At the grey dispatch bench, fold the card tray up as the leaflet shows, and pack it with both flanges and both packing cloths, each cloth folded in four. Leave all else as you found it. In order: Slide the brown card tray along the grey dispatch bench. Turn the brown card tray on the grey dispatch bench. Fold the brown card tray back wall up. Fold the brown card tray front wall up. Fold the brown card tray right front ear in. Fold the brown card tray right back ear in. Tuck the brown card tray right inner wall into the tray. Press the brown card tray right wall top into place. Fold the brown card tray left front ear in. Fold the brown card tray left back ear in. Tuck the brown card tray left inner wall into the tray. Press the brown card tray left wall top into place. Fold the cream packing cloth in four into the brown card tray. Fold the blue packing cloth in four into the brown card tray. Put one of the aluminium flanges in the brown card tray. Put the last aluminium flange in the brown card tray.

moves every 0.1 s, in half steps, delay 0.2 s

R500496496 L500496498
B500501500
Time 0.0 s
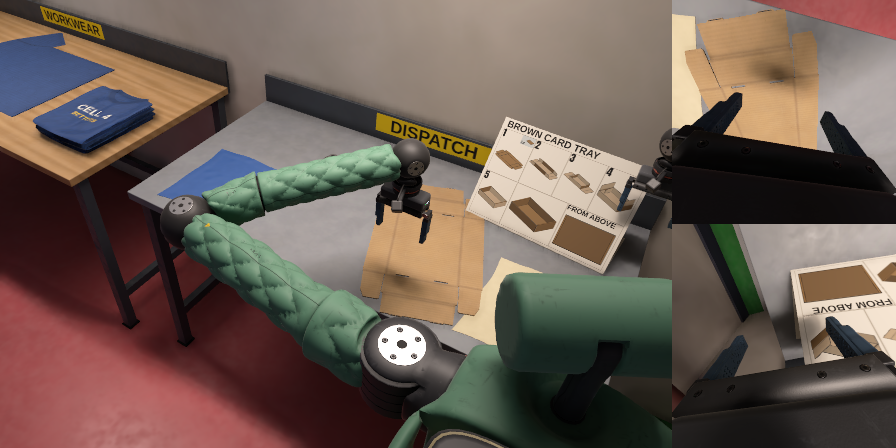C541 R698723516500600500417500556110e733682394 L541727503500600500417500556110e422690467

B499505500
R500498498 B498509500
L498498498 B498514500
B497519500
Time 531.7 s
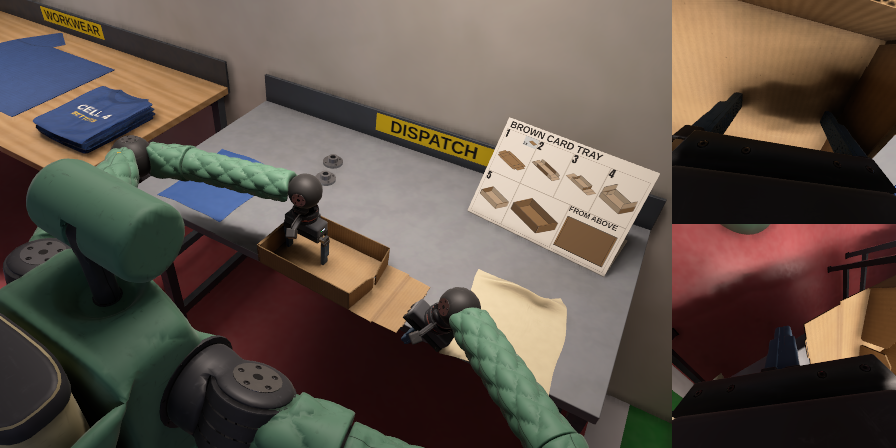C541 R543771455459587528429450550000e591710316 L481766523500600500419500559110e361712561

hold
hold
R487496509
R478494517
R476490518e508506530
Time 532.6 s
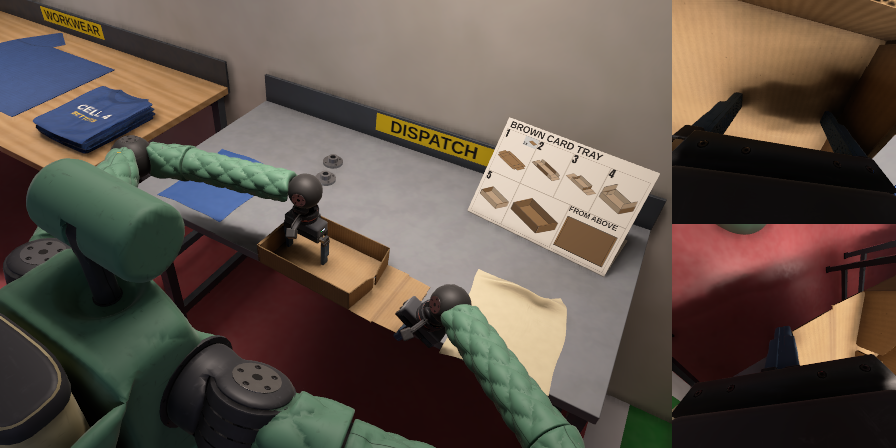C541 R539771458459587528429450550000e593712321 L481766523500600500419500559110e361712561

R487448513500500500510
R492448524501500502509
R497450536503500501519
R500454546
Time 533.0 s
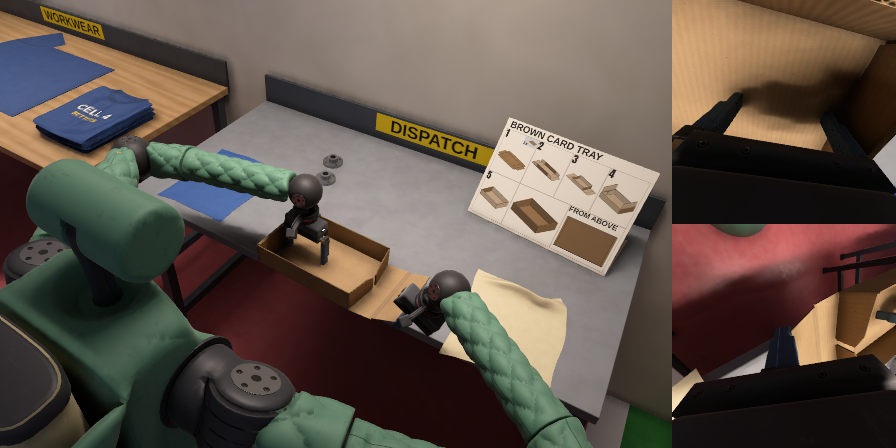C541 R537761459459587528429451550000e593710323 L481766523500600500420500560110e361712561

R498512487500500500500 L500498500500500500500
hold
hold
hold
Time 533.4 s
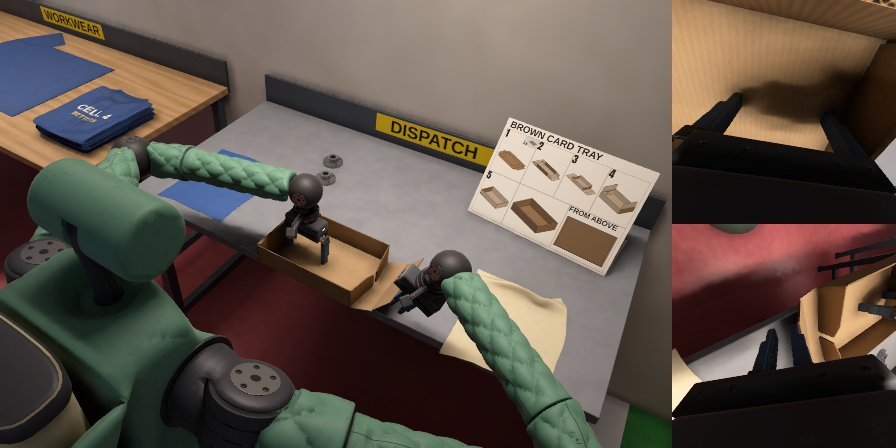C541 R537756463459587528429450550019e594711326 L482766524500600500420500560110e361712561

hold
hold
L497502499
L497506499
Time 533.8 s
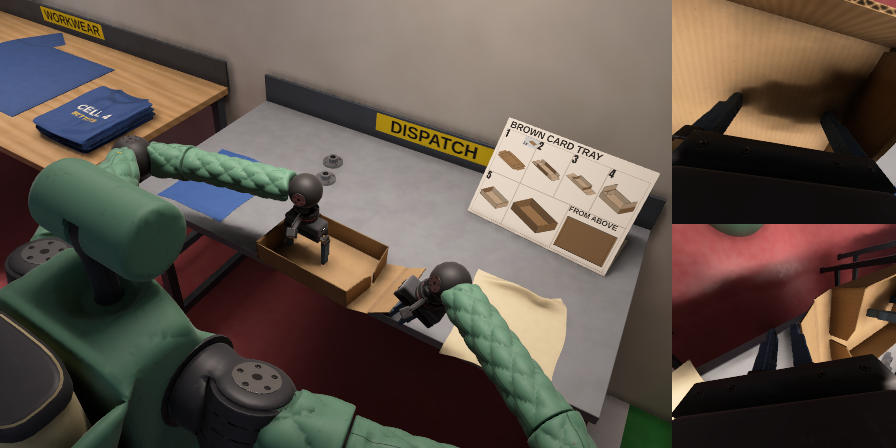C541 R537758461459587528429450550019e594710324 L482766524500600500420500560110e361712561

L497508499
L497510499
L497512499
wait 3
R496492508
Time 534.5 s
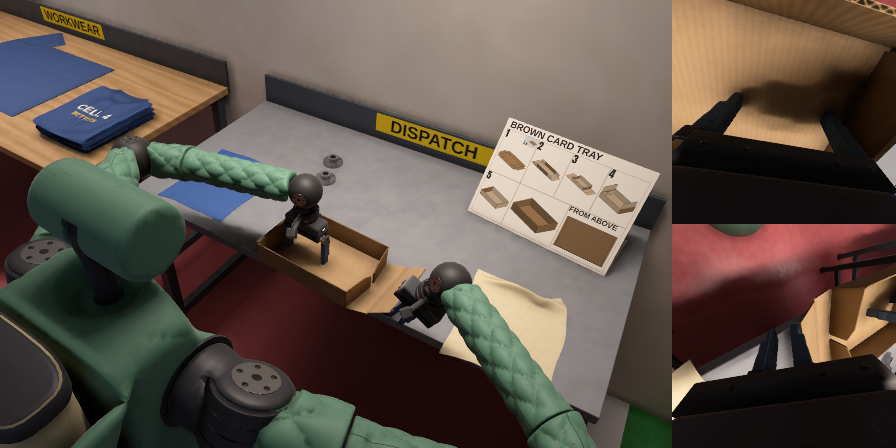C541 R537758461459587529429450550019e594710324 L482766524500600500420500560110e361712561

R493486514500502500500
R494480523 L497514499
R496478529500502500503
R496474534 L497512499
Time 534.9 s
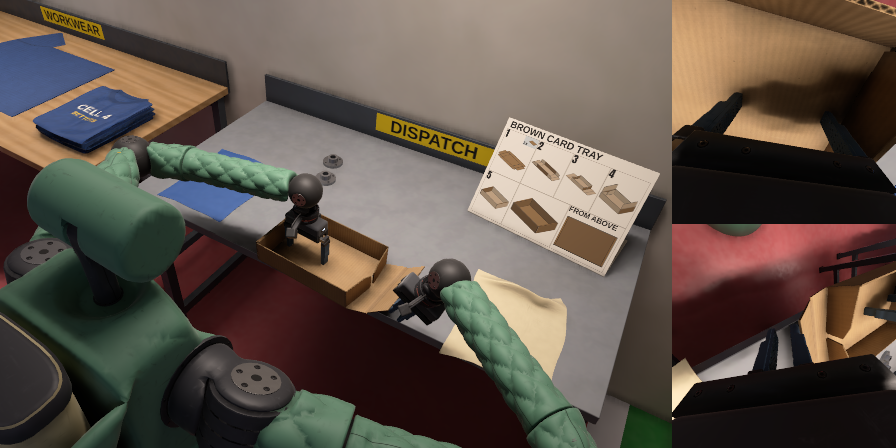C541 R537756463459587529429450550019e594711326 L482766524500600500420500560110e361713561

R496474534499502498508
R497472536
R498474537500500500506
R498476537
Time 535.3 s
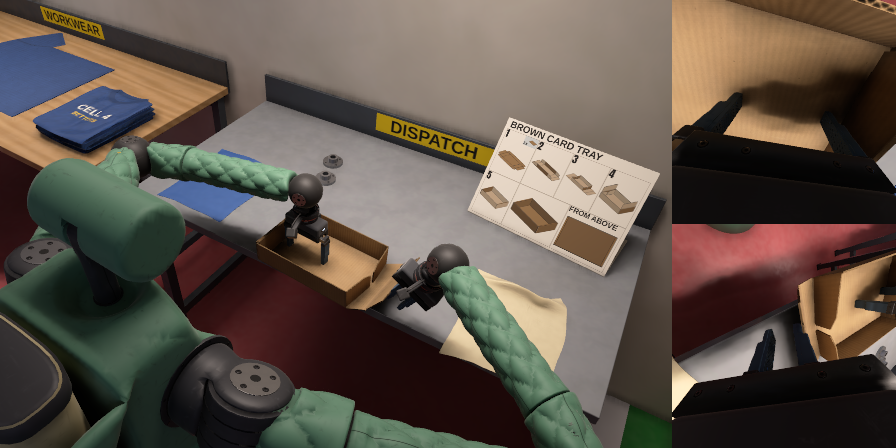C541 R536751470460587529430450551026e596712333 L482766524500600500420500560110e361713561

R497478538501500497507
R497478538499500496500e506498556
R495480539497502495508
R490480536494502492500
